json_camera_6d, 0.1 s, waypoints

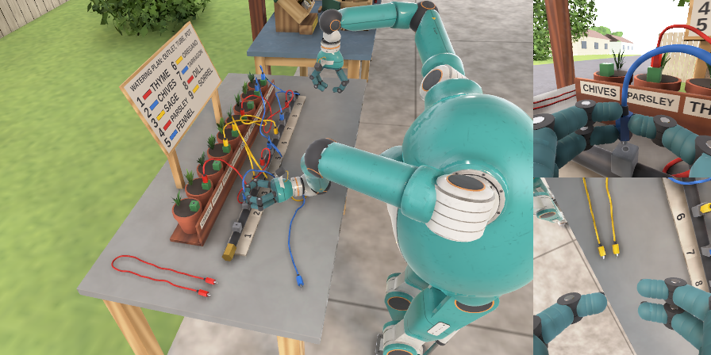R 214 -295 1414, 7 77 64, -82 -32 48, 26, tips 0 -22 129, 12 21 131, -12 21 130. L -68 56 1258, -98 17 -8, -16 -61 78, 6, tips 0 14 130, 12 -8 131, -12 -10 130. Base. Camera 933, -8 -76 -65
{"right": {"position": [0.214, -0.295, 1.414], "rotation": [-0.574, 0.556, -0.601, -0.815, -0.322, 0.481], "gripper": 0.026, "thumb": [0.000, -0.022, 0.129], "index": [0.012, 0.021, 0.131], "middle": [-0.012, 0.021, 0.130]}, "left": {"position": [-0.068, 0.056, 1.258], "rotation": [-0.085, -0.778, -0.622, -0.165, -0.605, 0.779], "gripper": 0.006, "thumb": [0.000, 0.014, 0.130], "index": [0.012, -0.008, 0.131], "middle": [-0.012, -0.010, 0.130]}, "base": [0.000, 0.000, 0.000]}

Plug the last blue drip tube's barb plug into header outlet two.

{"right": {"position": [0.214, -0.295, 1.414], "rotation": [-0.571, 0.557, -0.603, -0.818, -0.321, 0.477], "gripper": 0.027, "thumb": [0.000, -0.022, 0.129], "index": [0.012, 0.021, 0.131], "middle": [-0.012, 0.022, 0.131]}, "left": {"position": [-0.067, 0.063, 1.265], "rotation": [-0.084, -0.773, -0.629, -0.166, -0.612, 0.774], "gripper": 0.000, "thumb": [0.000, -0.005, 0.115], "index": [0.012, 0.004, 0.123], "middle": [-0.012, 0.005, 0.121]}, "base": [0.000, 0.001, 0.000]}
